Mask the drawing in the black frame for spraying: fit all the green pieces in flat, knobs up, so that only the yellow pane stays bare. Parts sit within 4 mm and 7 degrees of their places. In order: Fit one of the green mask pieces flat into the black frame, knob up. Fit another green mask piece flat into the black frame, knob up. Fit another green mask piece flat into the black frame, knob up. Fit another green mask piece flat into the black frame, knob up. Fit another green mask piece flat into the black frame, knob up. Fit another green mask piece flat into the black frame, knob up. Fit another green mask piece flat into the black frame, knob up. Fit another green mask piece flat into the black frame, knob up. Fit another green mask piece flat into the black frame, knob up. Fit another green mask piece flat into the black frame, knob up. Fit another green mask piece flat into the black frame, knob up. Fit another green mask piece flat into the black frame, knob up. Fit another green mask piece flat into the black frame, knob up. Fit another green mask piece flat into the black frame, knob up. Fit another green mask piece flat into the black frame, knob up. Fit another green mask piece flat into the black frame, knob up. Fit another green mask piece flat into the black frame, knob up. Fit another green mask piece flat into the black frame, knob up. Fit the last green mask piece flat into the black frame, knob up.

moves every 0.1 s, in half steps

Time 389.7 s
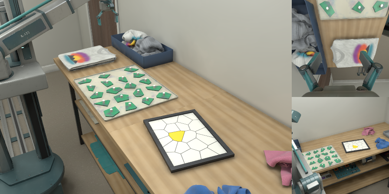C530 R438616675500600500413500451096e420567660

hold
B501500501
B505500505
B511500510
B517500515
B523500519
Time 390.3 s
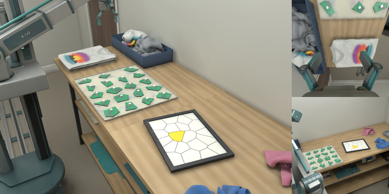C530 R438616675500600500414500449096e420567660

B528499524
B533498529
B538498533
B543497537
B548495541
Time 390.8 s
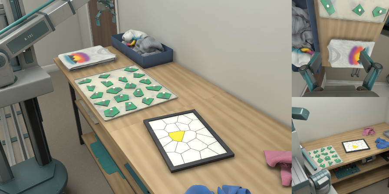C530 R435616673500600500420500440096e419567656

B553492545
B557490548
B561488550
B564485552
B566481555
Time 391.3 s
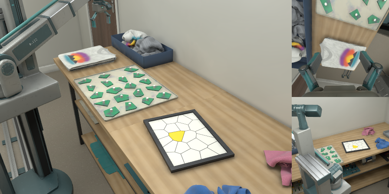C530 R428616666500600500432500427096e415567646

B567478557
B568475558
B569471559
B568467559
B567464559
